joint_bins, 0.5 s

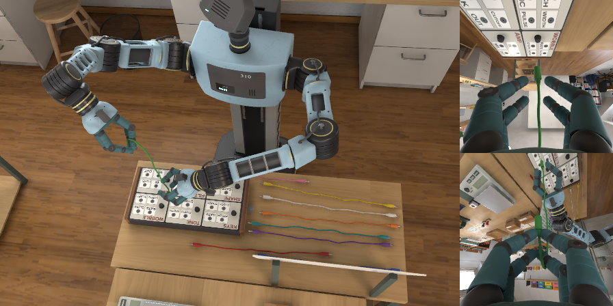R joints 135 33 -99 51 140 -94 -125, 539 -159 472, 24 61 -75, -92 38 1, 2, tips 19 -5 131, 19 13 131, -19 5 130, -19 -6 130. L joints 104 21 -101 85 -49 38 54, 524 -120 198, 10 -79 -60, 99 13 0, 23, tips 19 20 130, 19 -20 130, -19 -20 130, -19 19 130. Torso joints 647. Base. Camera 965 296 1383, -45 -19 -87, -26 96 -8

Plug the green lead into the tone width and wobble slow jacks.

128 128 128 128 128 128 128 0 128 128 128 128 128 128 128 128 128 128 128 128 122 131 132 130 129 123 122 54 128 131 129 128 123 130 128 123 130 128 133 130 128 128 128 128
